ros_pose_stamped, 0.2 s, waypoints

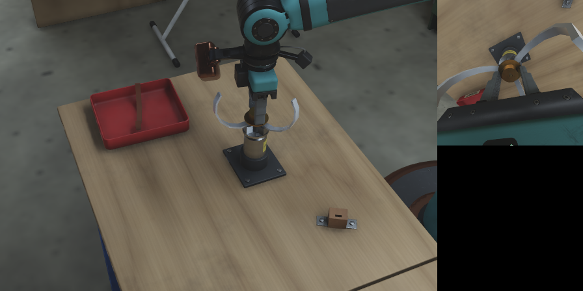R 592 -91 155, 0 0 -100, 9 100 0, 39. Camera 906 810 988, -18 -69 -70, -97 25 0
pose: {position: {x: 0.5925, y: -0.0910, z: 0.1551}, orientation: {x: 0.043, y: 0.999, z: -0.001, w: 0.000}}
gripper: {position: 0.0394}

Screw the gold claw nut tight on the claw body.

pose: {position: {x: 0.5926, y: -0.0916, z: 0.1549}, orientation: {x: -0.114, y: 0.993, z: 0.000, w: 0.000}}
